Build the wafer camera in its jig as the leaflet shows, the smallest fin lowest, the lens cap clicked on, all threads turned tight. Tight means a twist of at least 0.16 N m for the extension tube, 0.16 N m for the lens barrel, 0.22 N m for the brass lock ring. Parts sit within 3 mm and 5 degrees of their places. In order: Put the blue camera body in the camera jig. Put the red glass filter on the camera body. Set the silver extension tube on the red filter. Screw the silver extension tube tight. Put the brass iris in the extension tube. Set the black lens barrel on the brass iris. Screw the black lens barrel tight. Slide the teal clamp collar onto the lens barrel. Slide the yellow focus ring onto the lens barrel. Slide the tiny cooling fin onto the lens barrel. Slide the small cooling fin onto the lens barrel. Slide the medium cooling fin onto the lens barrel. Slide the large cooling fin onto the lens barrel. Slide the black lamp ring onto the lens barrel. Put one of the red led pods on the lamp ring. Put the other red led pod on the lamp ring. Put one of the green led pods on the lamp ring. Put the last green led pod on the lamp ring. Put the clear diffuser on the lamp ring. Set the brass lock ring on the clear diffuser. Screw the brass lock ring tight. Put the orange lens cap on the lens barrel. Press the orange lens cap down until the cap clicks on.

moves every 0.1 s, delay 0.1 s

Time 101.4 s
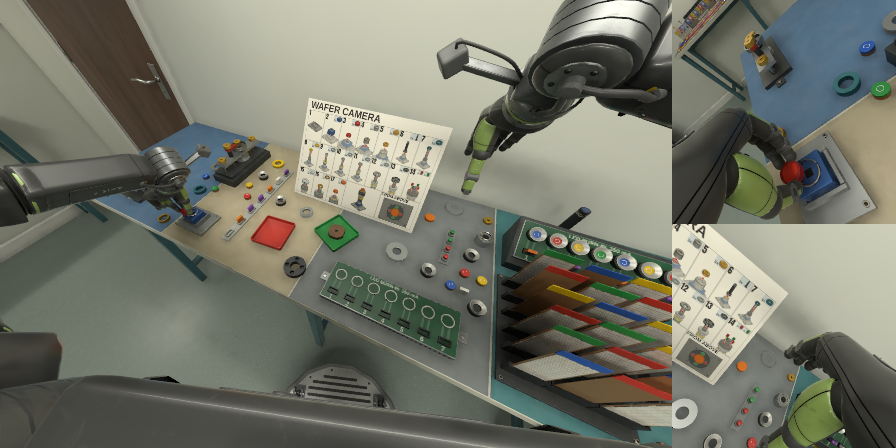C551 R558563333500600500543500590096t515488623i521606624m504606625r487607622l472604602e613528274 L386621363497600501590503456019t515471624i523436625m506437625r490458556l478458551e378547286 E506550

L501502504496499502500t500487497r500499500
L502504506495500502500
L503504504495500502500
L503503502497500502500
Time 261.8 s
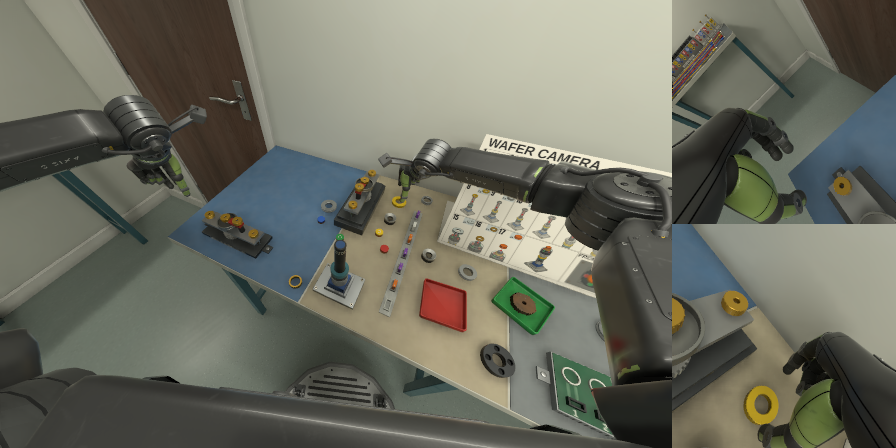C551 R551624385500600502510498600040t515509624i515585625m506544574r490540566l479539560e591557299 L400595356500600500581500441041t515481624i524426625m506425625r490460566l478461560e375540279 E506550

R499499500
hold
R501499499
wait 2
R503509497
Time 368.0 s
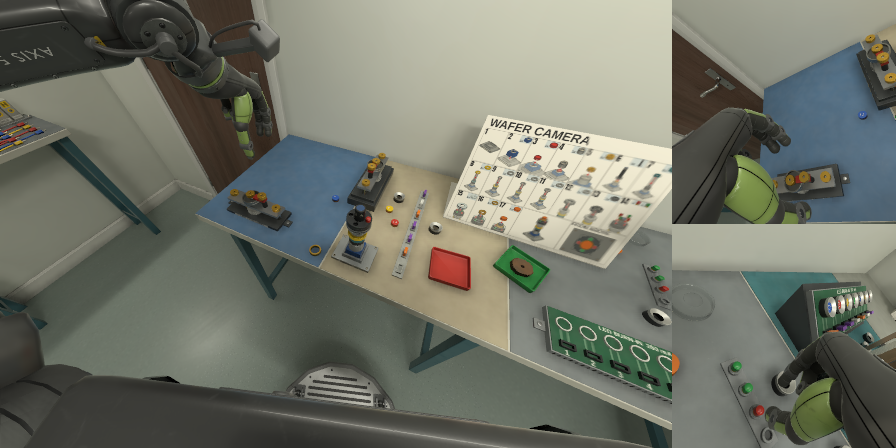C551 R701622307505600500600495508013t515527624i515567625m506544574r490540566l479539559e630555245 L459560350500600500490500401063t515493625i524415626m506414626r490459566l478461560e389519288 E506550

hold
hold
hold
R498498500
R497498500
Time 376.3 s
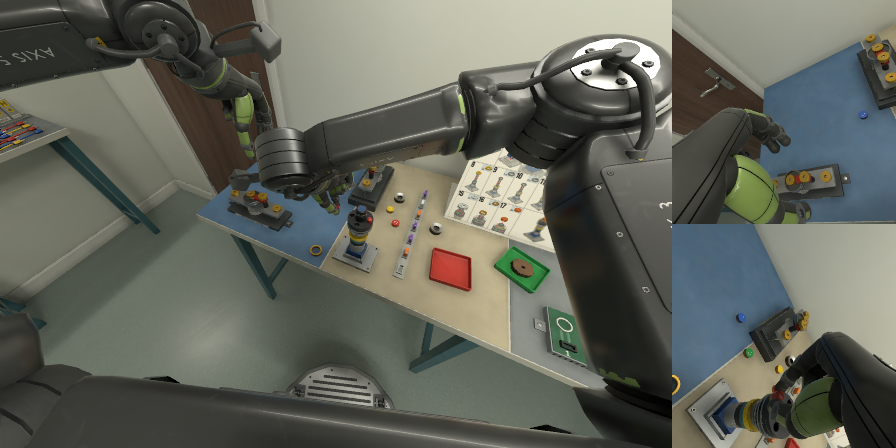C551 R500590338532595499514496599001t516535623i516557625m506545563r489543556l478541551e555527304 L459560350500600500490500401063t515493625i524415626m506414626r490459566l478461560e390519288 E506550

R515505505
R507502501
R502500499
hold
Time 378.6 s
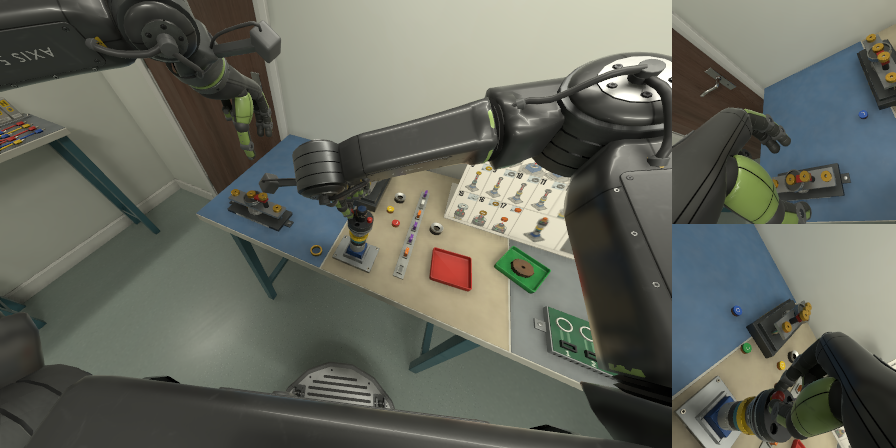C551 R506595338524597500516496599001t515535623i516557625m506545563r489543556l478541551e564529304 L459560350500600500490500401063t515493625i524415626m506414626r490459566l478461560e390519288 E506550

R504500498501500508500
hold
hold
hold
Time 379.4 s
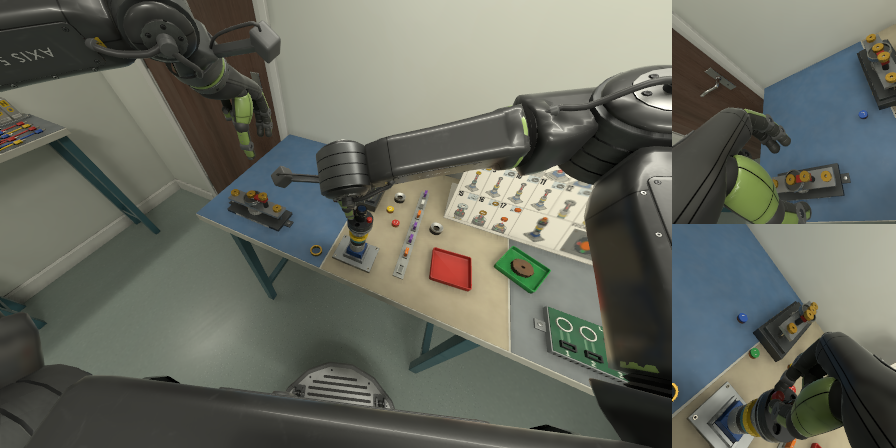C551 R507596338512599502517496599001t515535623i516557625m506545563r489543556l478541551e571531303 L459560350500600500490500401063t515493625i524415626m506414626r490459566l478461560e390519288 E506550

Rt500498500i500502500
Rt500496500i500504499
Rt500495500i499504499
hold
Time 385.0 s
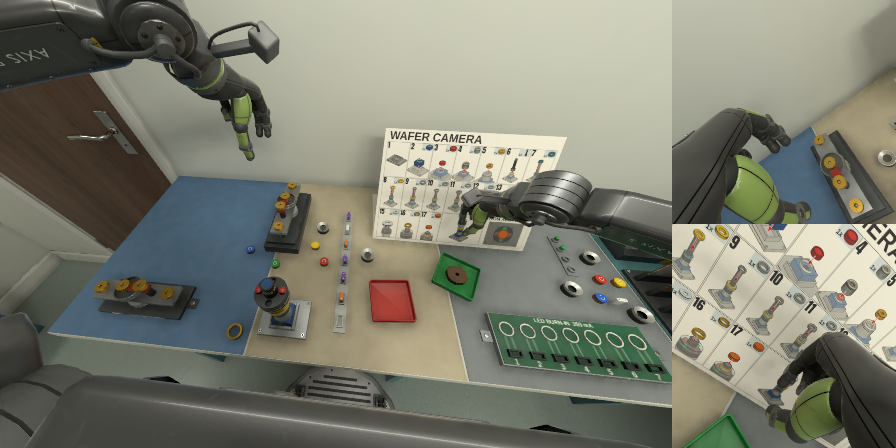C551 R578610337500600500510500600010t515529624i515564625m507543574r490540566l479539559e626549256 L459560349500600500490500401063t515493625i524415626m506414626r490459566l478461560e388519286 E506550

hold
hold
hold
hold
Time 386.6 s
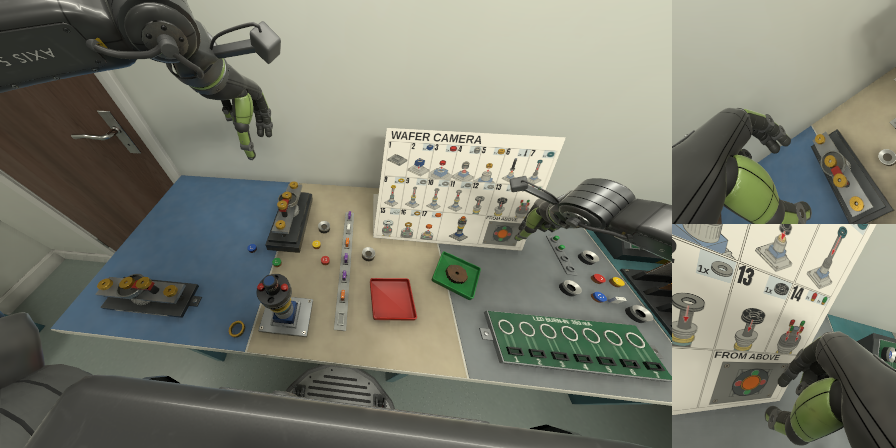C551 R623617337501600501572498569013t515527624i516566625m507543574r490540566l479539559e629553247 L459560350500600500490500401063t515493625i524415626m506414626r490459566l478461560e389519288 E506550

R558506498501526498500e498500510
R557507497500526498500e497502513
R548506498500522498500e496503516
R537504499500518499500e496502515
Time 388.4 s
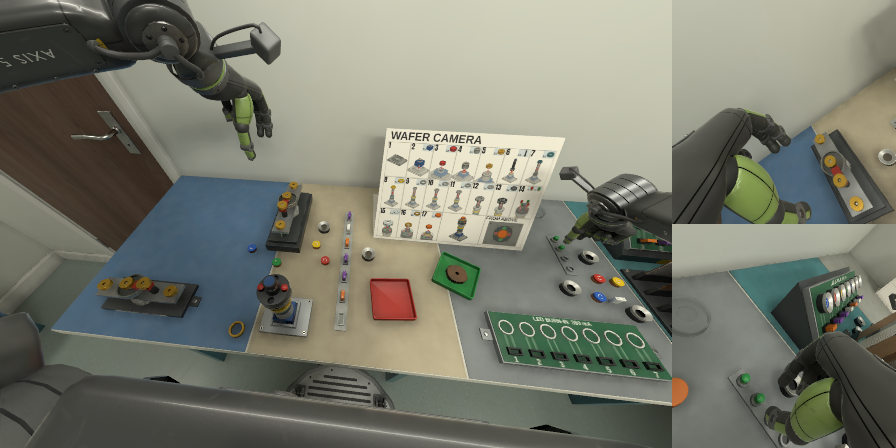C551 R657624336504600501597496525013t515527624i516566625m507543574r490540566l479539559e627555256 L459560350500600500490500401063t515493625i524415626m506414626r490459566l478461560e389519288 E506550

R501516501
R499513499
R499509499
R499506499
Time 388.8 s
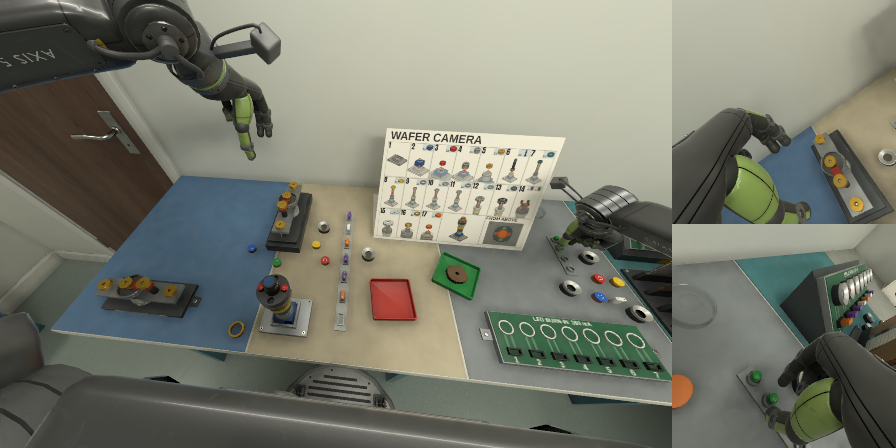C551 R657631337504600500597496525013t515527624i516566625m507543574r490540566l479539559e626557258 L459560350500600500490500401063t515493625i524415626m506414626r490459566l478461560e389519288 E506550

R499503499
hold
hold
hold
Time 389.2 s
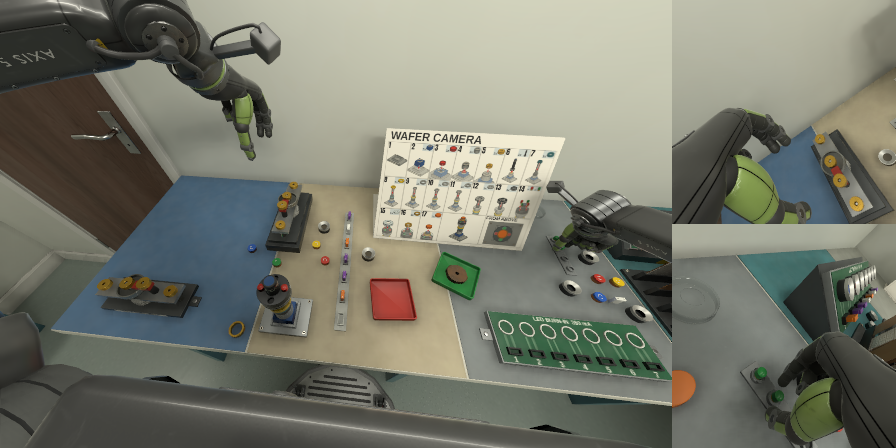C551 R657633337504600501597496525013t515527624i516566625m507543574r490540566l479539559e626558259 L459560350500600500490500401063t515493625i524415626m506414626r490459566l478461560e389519288 E506550

Rt500505500i500497500
R500499499
Ri500497500
Rt500503500i500497500
Rt500503500i500497500
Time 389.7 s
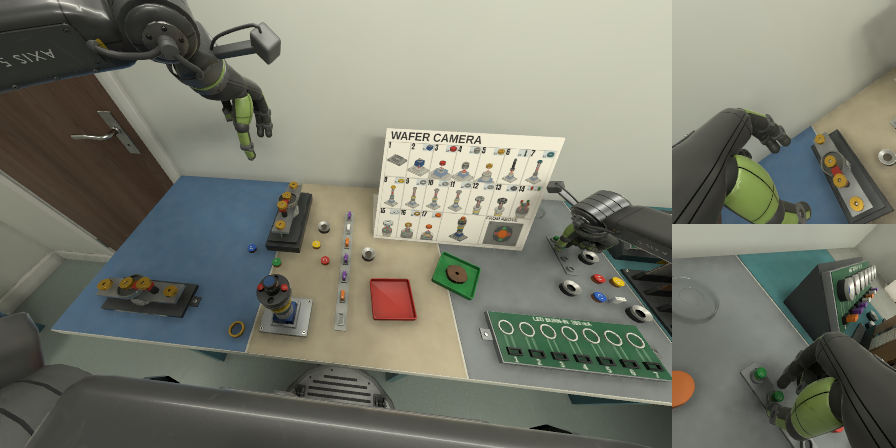C551 R658633337504600501597496525007t515532624i516563625m507543574r490540566l479539559e626558259 L459560350500600500490500401063t515493625i524415626m506414626r490459566l478461560e389519288 E506550

Rt500503500i500497500
Rt500503500i500496500
Rt500504500
R499498499i500496500
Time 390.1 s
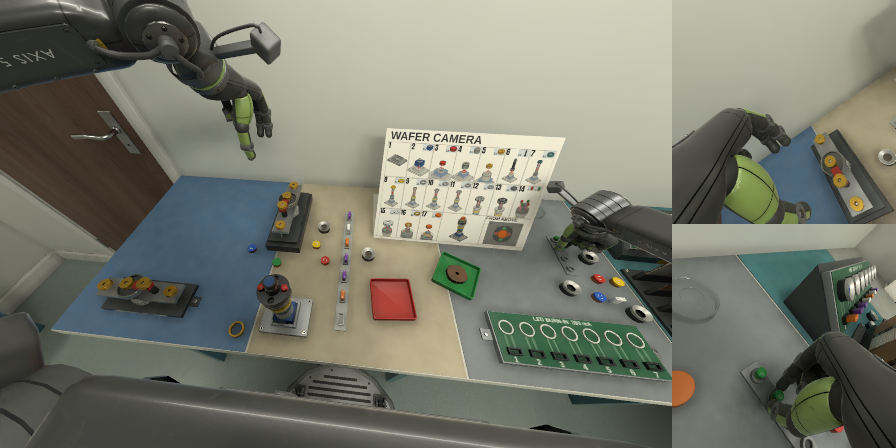C551 R658633337504600501597496525002t515534624i516560625m507543574r490540566l479539559e626558259 L459560350500600500490500401063t515493625i524415626m506414626r490459566l478461560e389519288 E506550

Ri500498499
Rt500506498i501493498m500500498r500500498l500500499
Rt501511496i502490496m500500497r500500497l501500497
Rm500500497
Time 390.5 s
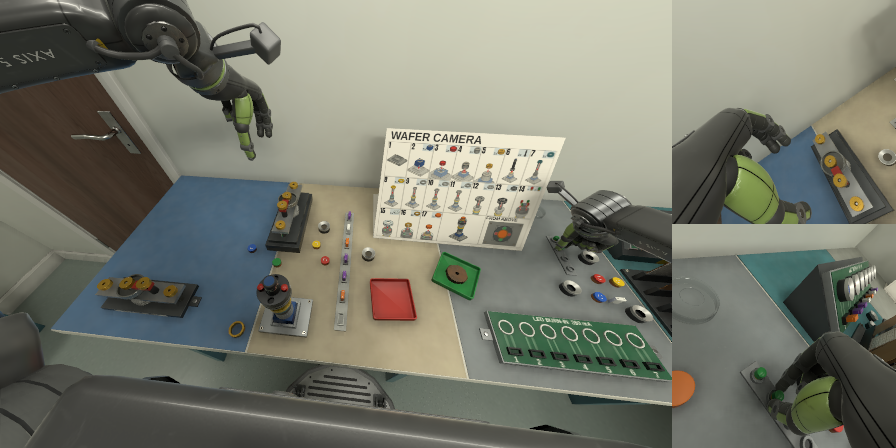C551 R658633337504600501597496525000t515536624i516558625m507543573r490540565l479539559e626558259 L459560350500600500490500401063t515493625i524415626m506414626r490459566l478461560e389519288 E506550

Rt502512496i502489496m500500497r500500497l501501497
Ri501490497m500500497r500500497
R499498499m500500497l500500498
R499494499m500500497r500501497l500500498
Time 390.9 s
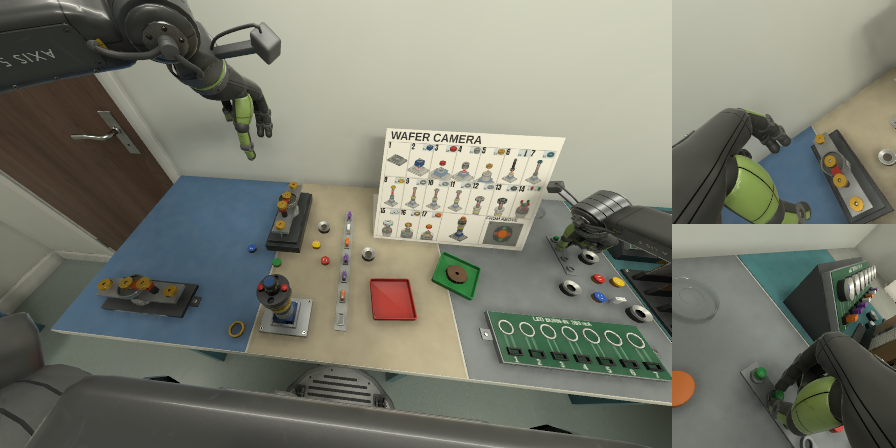C551 R658633337504600501597496525000t515536624i516558625m507543569r490540561l479540555e626558259 L459560350500600500490500401063t515493625i524415626m506414626r490459566l478461560e389519288 E506550

R498489499
R496483499m500500497r500501497l500501498
R490480497
R474477494m500500497r500501498l500501498
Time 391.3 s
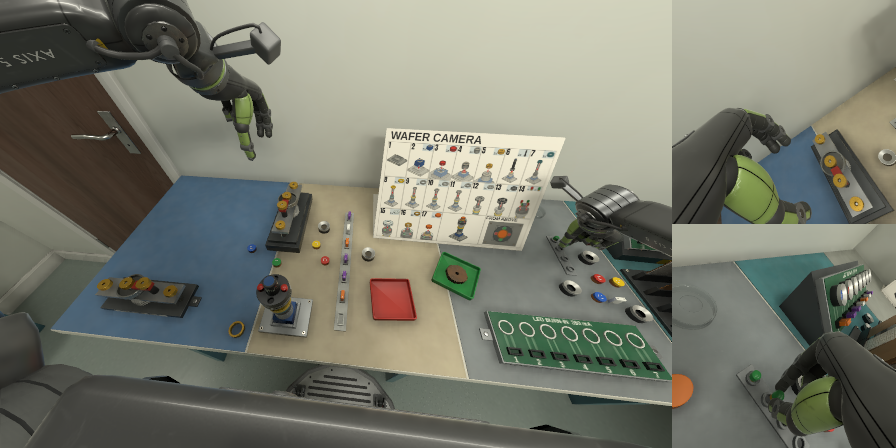C551 R656627336504600501597496525000t515536624i516558625m507544565r490541558l478541552e626556257 L459560350500600500490500401063t515493625i524415626m506414626r490459566l478461560e389519288 E506550

R458476491
R448477489
R444479488t502511497m500501499r500501499e500492498
R443479488e498491504
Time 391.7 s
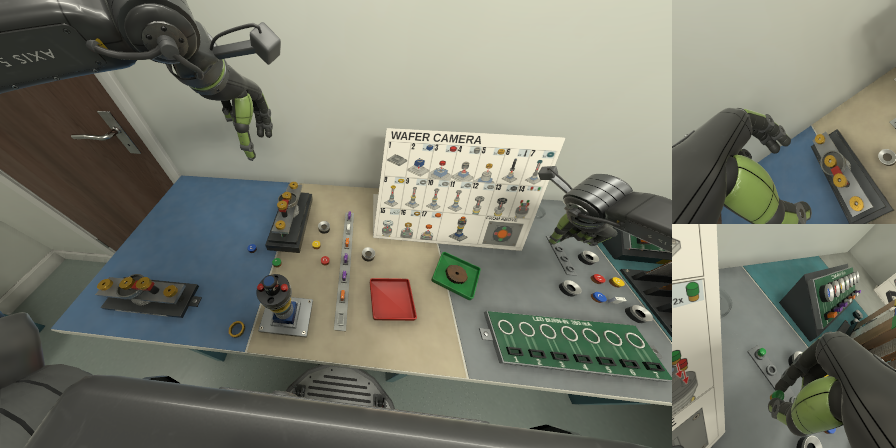C551 R636618333505600501597495525000t515536624i516558625m507544563r490542556l478541551e628553253 L459560350500600500490500401063t515493625i524415626m506414626r490459566l478461560e389519288 E506550

R443480488
R443480488
R443479488
R442480487
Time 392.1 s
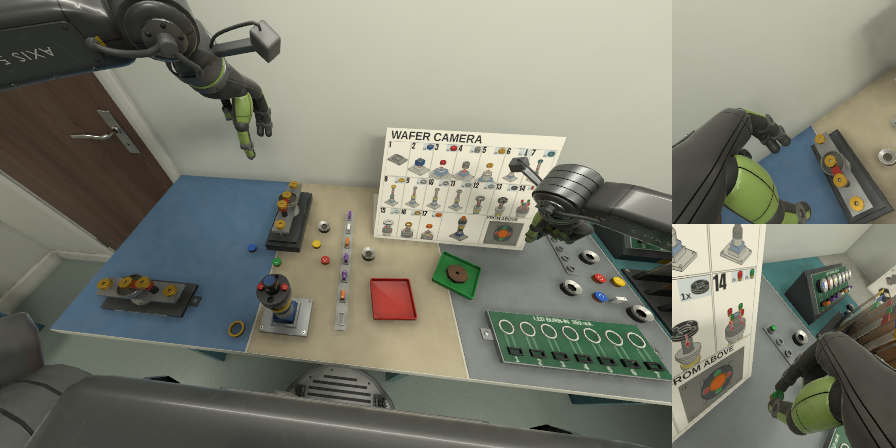C551 R611609328505600502597495525000t515537624i516558625m507545563r490542556l478541551e626550258 L459560350500600500490500401063t515493625i524415626m506414626r490459566l478461560e389519288 E506550

R443480488
R443480488e484486531
R443480488e478472534
R443480488e469459536
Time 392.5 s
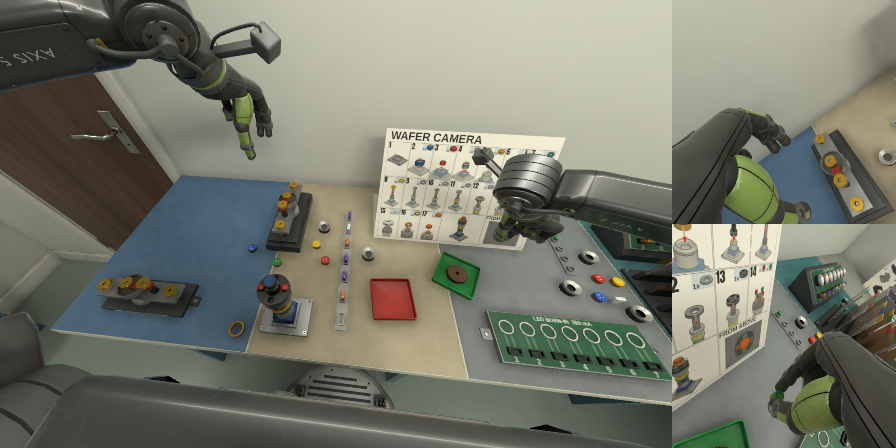C551 R590602324504600502597495525000t515537624i516558625m507545563r490542556l478541551e622547267 L459560350500600500490500401063t515493625i524415626m506414626r490459566l478461560e389519288 E506550

R443480488e463453534
R443480487e456449530
R444480487499499500500e447446525
R445480487500495500500e449454518
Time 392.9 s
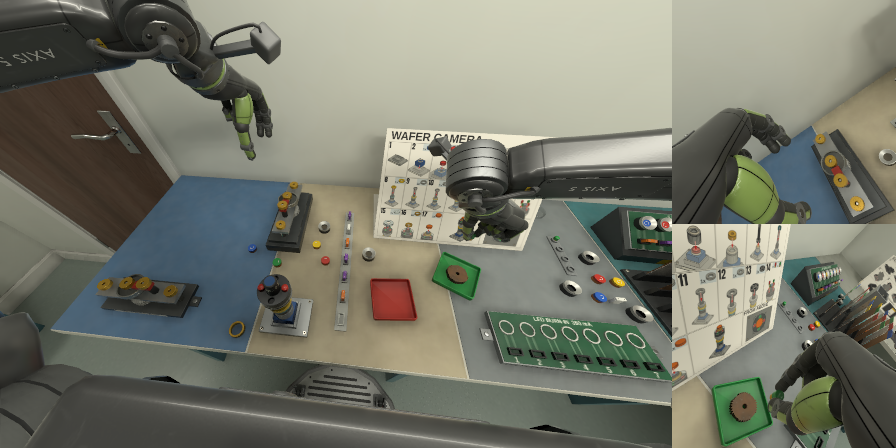C551 R563593319505600502596495526000t515537624i516558625m507545563r490542556l478541551e601521283 L459560350500600500490500401063t515493625i524415626m506414626r490459566l478461560e389519288 E506550

R444479487501488501500e453461510
R444480487502476502500e462467502
R445481487503466503500e474476498
R446481487503461504500e484484497
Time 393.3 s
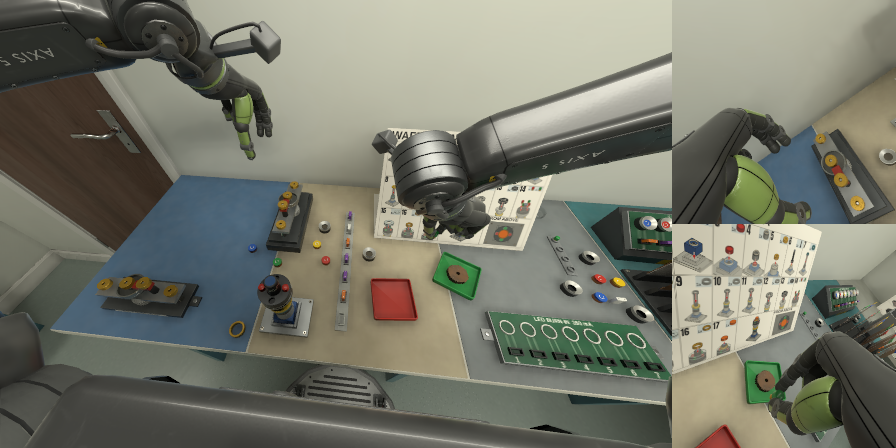C551 R542585314503600505587495550000t515537624i516558625m507545563r490542556l478541551e587509285 L459560350500600500490500401063t515493625i524415626m506414626r490459566l478461560e390519288 E506550

R446481487503461505500e490490497
R446480488503460505500e494498500
R446480488502460505500e498504504
R445480489501461506500e500506506
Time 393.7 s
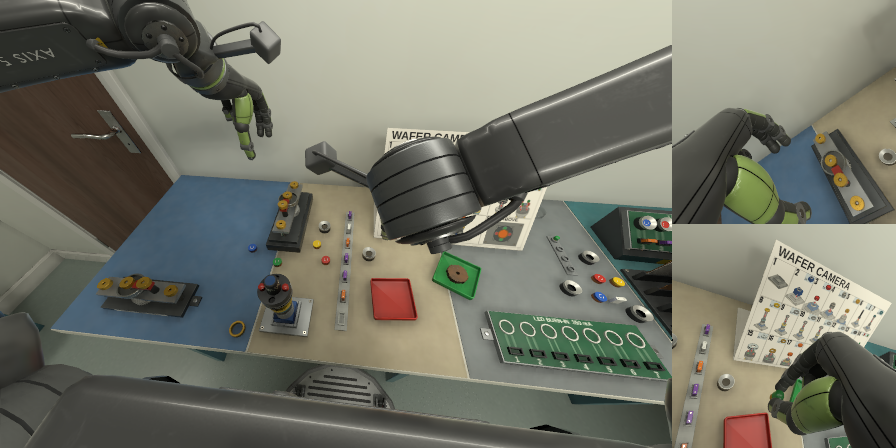C551 R515576309492599509538495592000t515537624i516558625m507545563r490542556l478541551e581505285 L459560350500600500490500401063t515493625i524415626m506414626r490459566l478461560e390519288 E506550

R445481489500461507500e500507507
R445480489500460507500e499510509
R445480489500460506500e497513512
R445481490499461506500e492518516
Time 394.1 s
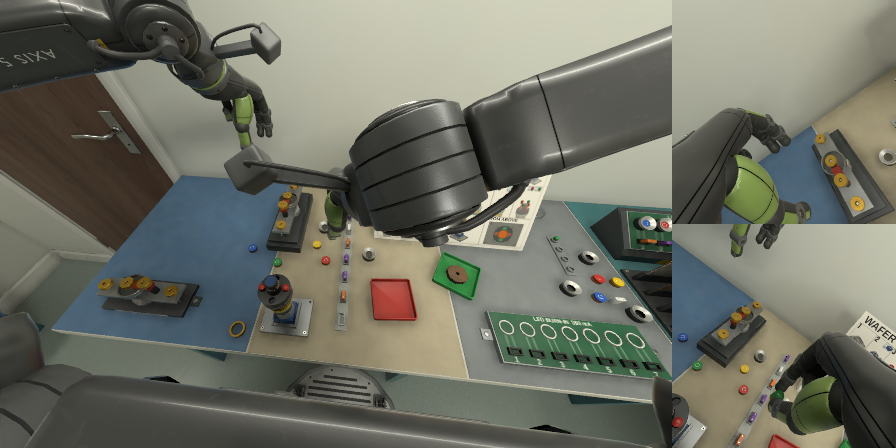C551 R493569305482598502489496599000t515537624i516558625m507545563r490542556l478541551e580507288 L459560350500600500490500401063t515493625i524415626m506414626r490459566l478461560e390519288 E506550

R446486490497461507500e488524521
R454506492497461507500e489535526
R465529495497461506500e492549529
R481545498496461505500e499560526
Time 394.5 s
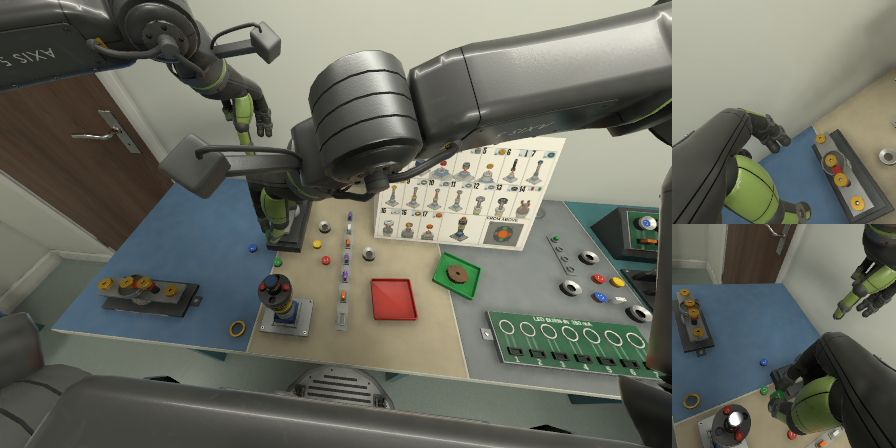C551 R470571301479597484431497572000t515537624i516558625m507545563r490542556l478541551e574522299 L459560350500600500490500401063t515493625i524415626m506414626r490459566l478461560e390519288 E506550

R493551500496464505500e504564520
R499547501497473504500e503557514
R501537500498482503500e499542508
R501521499499491501500e500521503
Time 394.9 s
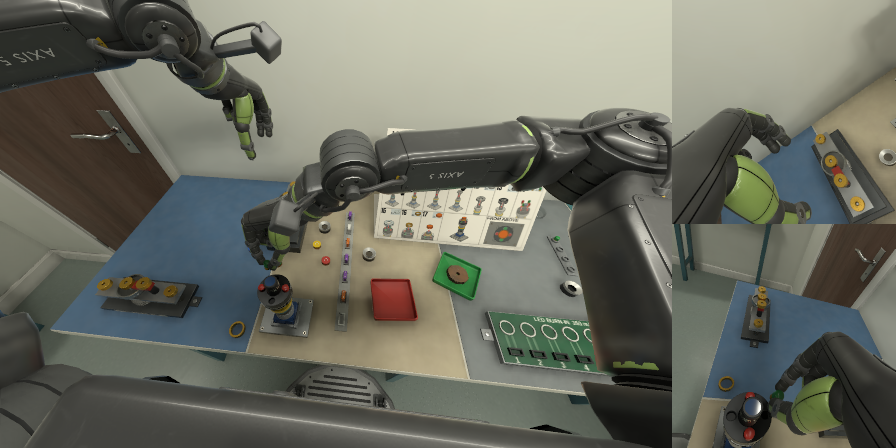C551 R468591300484595472407496537000t515537624i516558625m507545563r490542556l478541551e574545305 L459560350500600500490500401063t515493625i524415626m506414626r490459566l478461560e390519287 E506550

R500507499
hold
hold
hold
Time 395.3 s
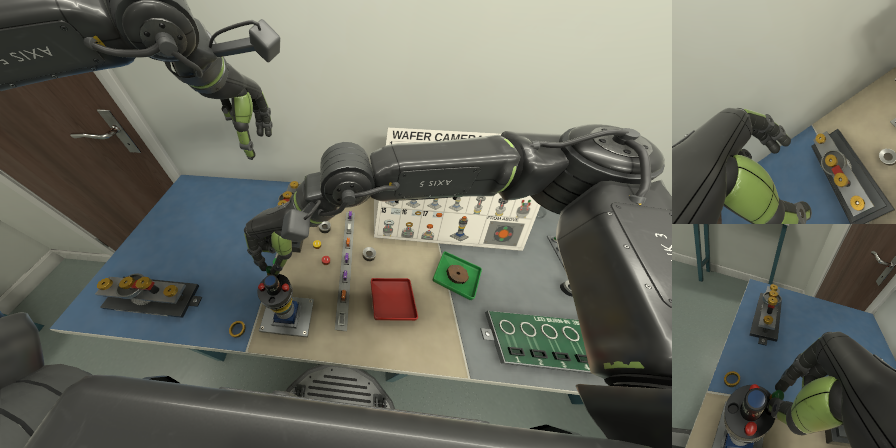C551 R468592300485595471407496535000t515537624i516558625m507545563r490542556l478541551e574546306 L459560350500600500490500401063t515493625i524415626m506414626r490459566l478461560e390519288 E506550

hold
R502500499
R503500498
R503499498
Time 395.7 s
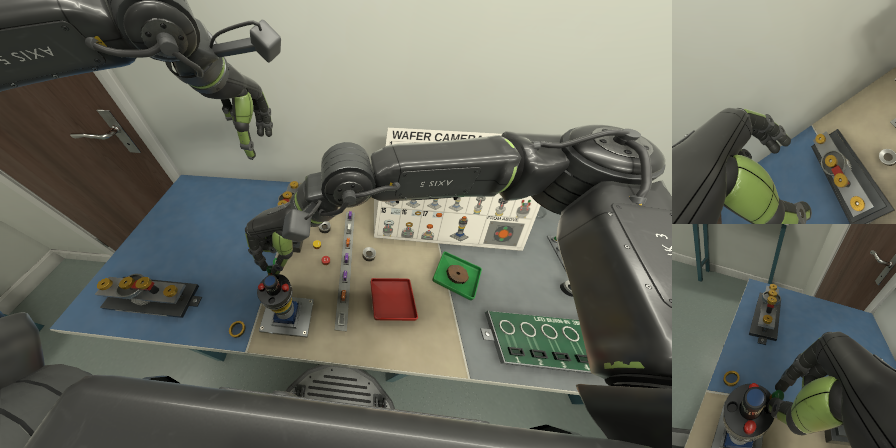C551 R468592300485595471407496535000t515537624i516558625m507545563r490542556l478541551e574546306 L459560350500600500490500401063t515493625i524415626m506414626r490459566l478461560e390519288 E506550

R502499499
hold
L501499499
R501500499
R504502499
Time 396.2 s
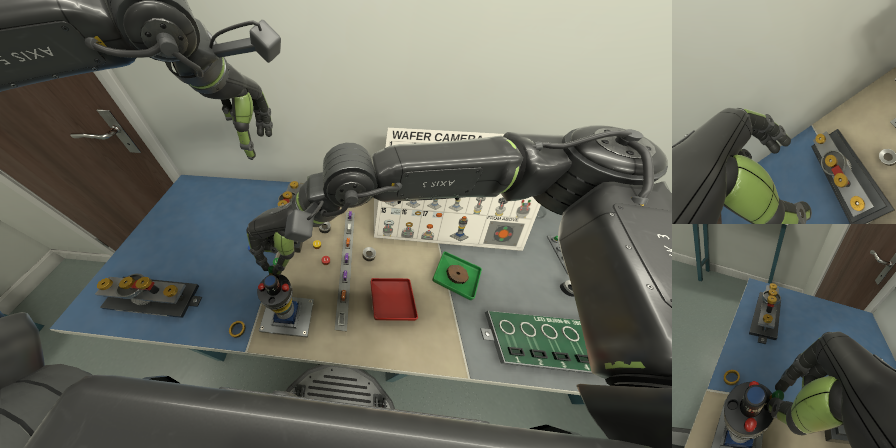C551 R469592301485595471407496536000t515537624i516558625m507545563r490542556l478541551e575546305 L459560350500600500490500401063t515493625i524415626m506414626r490459566l478461560e390519288 E506550

R505504499499500501500
R504504497
R501503496
R500502497
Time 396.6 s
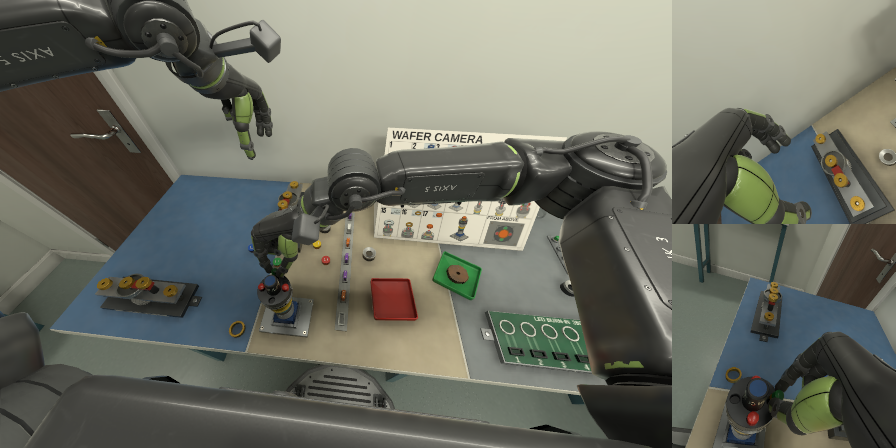C551 R470594300484594470407496536000t515537624i516558625m507545563r490542556l478541551e576547305 L459560350500600500490500401063t515493625i524415626m506414626r490459566l478461560e390519288 E506550

R500502498
R501501500501500499500
R502500500503500499500
R501499498508500498500
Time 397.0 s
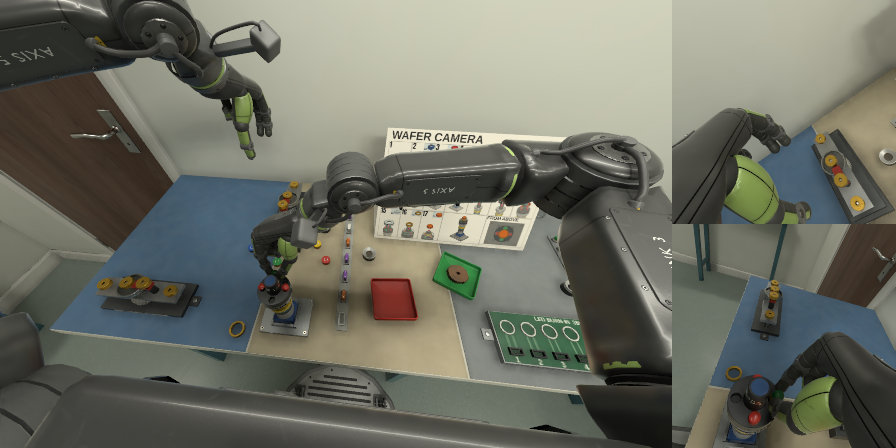C551 R470595300485595471407496536000t515537624i516558625m507545563r490542556l478541551e576548305 L459560350500600500490500401063t515493625i524415626m506414626r490459566l478461560e390519288 E506550

R500499496512500496500
R499500495513500495500
R499501495512500496500
R500500496507500498500
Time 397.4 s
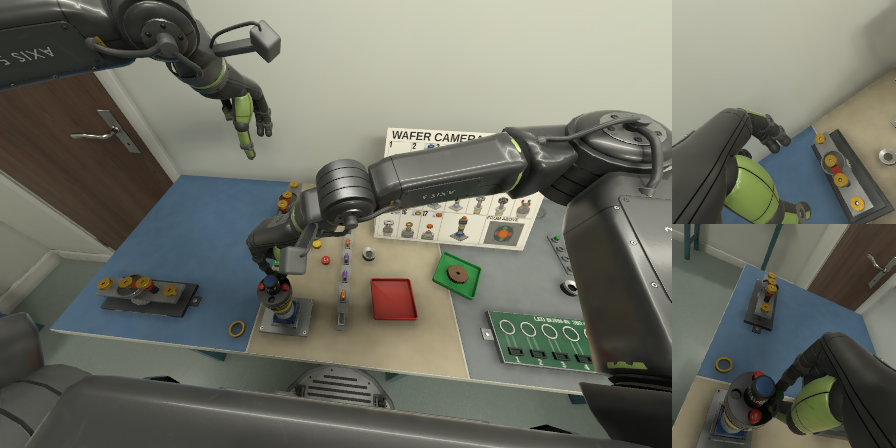C551 R470596300491599489406496535000t515537624i516558625m507545563r490542556l478541551e572540306 L459560350500600500490500401063t515493625i524415626m506414626r490459566l478461560e390519288 E506550

hold
hold
hold
R501499499
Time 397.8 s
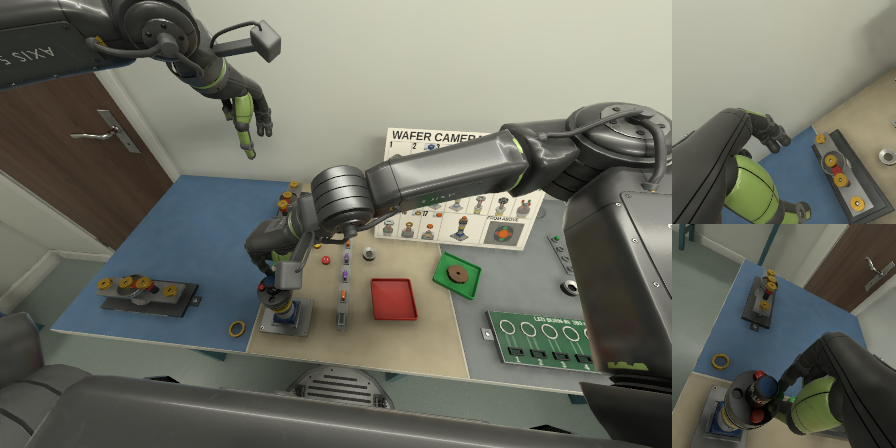C551 R470596299492599491406495535000t515537624i516558625m507545563r490542556l478541551e572539305 L459560350500600500490500401063t515493625i524415626m506414626r490459566l478461560e390519288 E506550

hold
hold
R501499498
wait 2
Rr500501500
Rt501505499i501495499
R500500499t500499500i500501500r500499500
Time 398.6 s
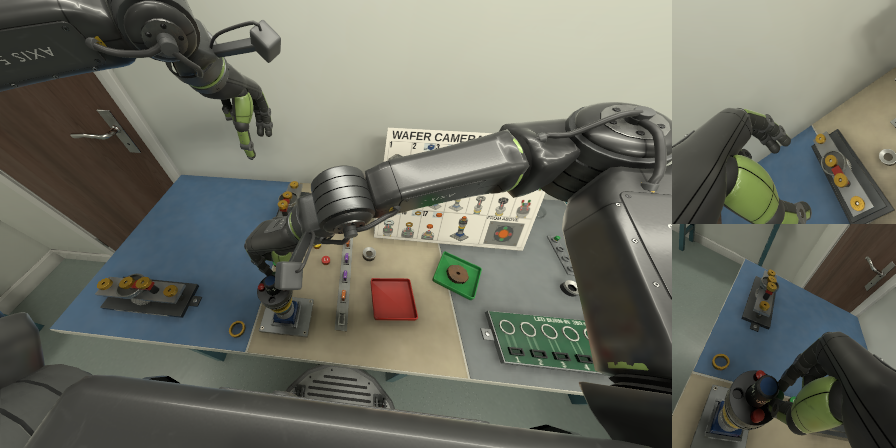C551 R470596299492599491406495535000t515536624i516559625m507545563r490543556l478541551e572539305 L459560350500600500490500401063t515493625i524415626m506414626r490459566l478461560e390519288 E506550

Rt500498500i500502500r500499500
R501500498t500496500i499504500
Rt500493500i499506500m500500502r500499502l500499501
Rt500492500m500500504r500499504l501497503
